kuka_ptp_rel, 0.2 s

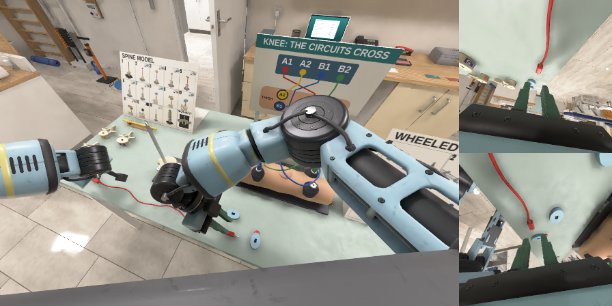R joints 114 -10 -116 85 -72 98 27, 336 -8 62, -25 -57 -79, 91 -41 1, 23. L joints 118 52 -124 100 -137 80 -51, 547 456 64, 33 63 -71, -90 45 -2, 23. Torso joints 414. Base. Head -5 50. Camera 187 -6 557, 64 -5 -77, -8 -100 0

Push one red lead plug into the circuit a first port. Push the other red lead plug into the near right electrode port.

R: PTP_REL {A1 -0.12, A2 -0.07, A3 -0.09, A4 -0.24, A5 -0.08, A6 -0.02, A7 -0.14}
L: PTP_REL {A1 -0.16, A2 -0.15, A3 0.01, A4 -0.35, A5 0.00, A6 -0.21, A7 -0.04}
